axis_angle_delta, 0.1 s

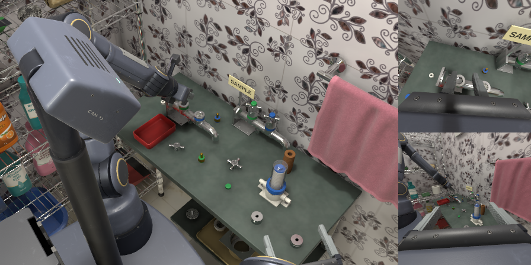R 310 -209 293, 45 89 -7, 89 -44 6, 110. L 472 426 141, 64 22 -74, 33 -95 0, 34. Base. Camera -113 -440 1123, 39 53 -75, 80 -60 0

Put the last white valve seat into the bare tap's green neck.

right position: 0.0 0.0 0.0; rotation: 0.01 -0.88 -0.47 0.1
left position: -0.6 3.2 0.7; rotation: 0.35 -0.91 -0.21 6.1
base: 0.0 0.0 0.0
